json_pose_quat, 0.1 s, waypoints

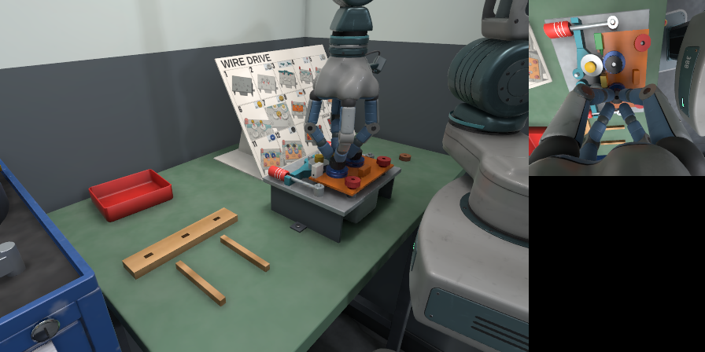R 341 3 140, 0 0 -100, -53 85 1, 17, tips 0 -18 157, 18 0 157, 0 18 157, -18 0 157. Base. Camera 133 524 364, 52 -72 -45, -82 -58 -1
{"arm": {"position": [0.341, 0.003, 0.140], "rotation": [0.002, 0.275, -0.961, -0.003], "gripper": 0.017, "thumb": [0.000, -0.018, 0.157], "index": [0.018, 0.000, 0.157], "middle": [0.000, 0.018, 0.157], "ring": [-0.018, 0.000, 0.157]}, "base": [0.000, 0.000, 0.000]}

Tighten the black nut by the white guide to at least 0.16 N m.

{"arm": {"rotation": [-0.002, 0.405, -0.914, 0.000], "gripper": 0.018, "thumb": [0.000, -0.019, 0.158], "middle": [0.000, 0.017, 0.158]}, "base": [0.000, 0.000, -0.001]}
